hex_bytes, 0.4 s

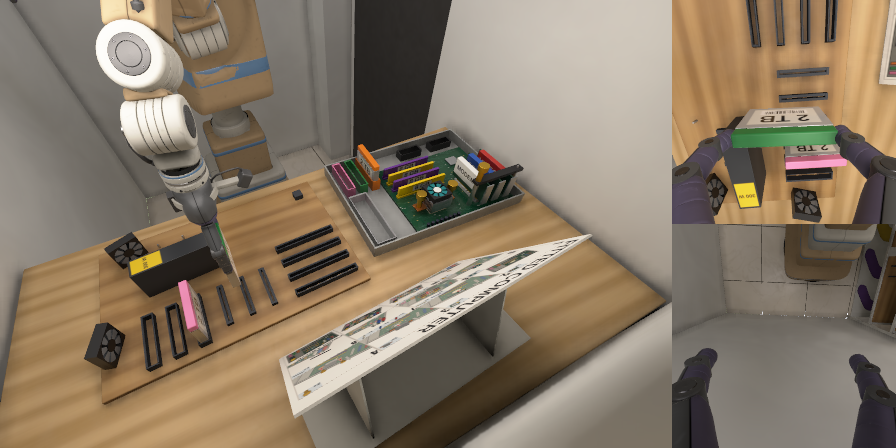R -847 222 1015, 0 100 0, 44 0 -90, 126, tips 0 -74 146, 0 74 147. L -221 452 343, -1 100 -1, 43 -1 -90, 93, tips 0 55 146, 0 -54 147. Base. Camera 602, -2 76 64, 100 3 0

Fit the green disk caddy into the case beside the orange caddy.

7FE800804800800800000800800800800800800A5274C9C78127F382D620800800800800800800800800800
